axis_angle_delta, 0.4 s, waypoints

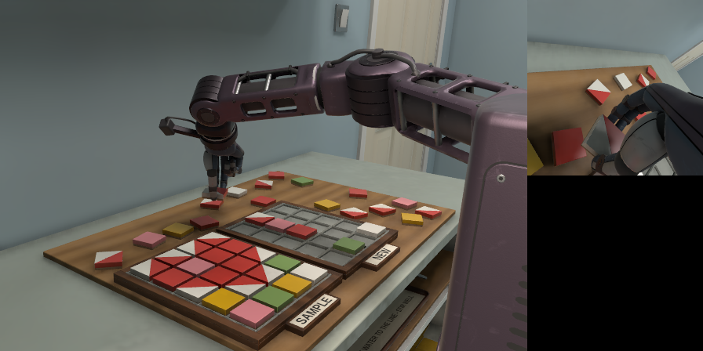R 666 -292 83, 0 -1 -100, 57 -82 0, 36, tips 13 12 105, 19 60 105, 5 60 105, -8 35 47, -18 35 43. Base. Camera 38 318 360, 62 -73 -27, -76 -65 4

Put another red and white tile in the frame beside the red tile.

position: -6.8 -0.6 -1.0; rotation: 0.01 0.00 1.00 26.6; gripper: 2.1; thumb: 0.1 1.4 -0.2; index: 0.0 -0.5 -0.1; middle: -0.1 -0.7 -0.2; ring: 0.0 0.0 0.0; little: 0.0 -0.1 0.1
